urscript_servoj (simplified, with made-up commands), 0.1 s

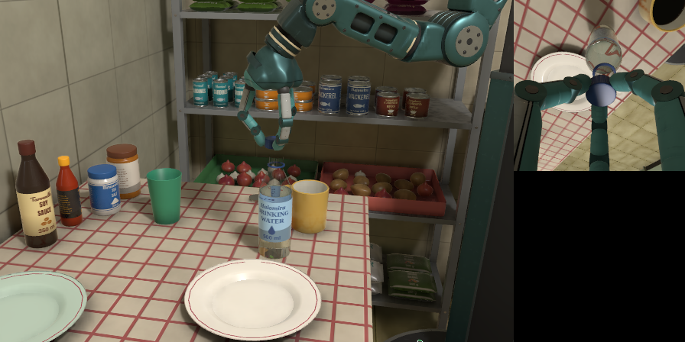R joints 26 19 93 -12 -74 -158, 492 -217 229, 2 3 -100, -68 73 1, 24, tips 0 -18 151, 18 10 151, -19 11 152. Torso joints 826. Camera 1057 420 496, -60 -72 -36, -77 64 1
servoj([0.4488, 0.3232, 1.6206, -0.2157, -1.2859, -2.7621])
rq_move(214)
set_thumb([0.000, -0.018, 0.151])
set_index([0.018, 0.010, 0.151])
set_middle([-0.019, 0.011, 0.152])
set_torso([0.826])

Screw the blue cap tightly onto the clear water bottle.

servoj([0.4446, 0.3094, 1.6301, -0.1864, -1.2644, -2.8575])
rq_move(218)
set_thumb([-0.001, 0.012, 0.133])
set_index([-0.021, -0.008, 0.121])
set_middle([0.021, -0.012, 0.117])
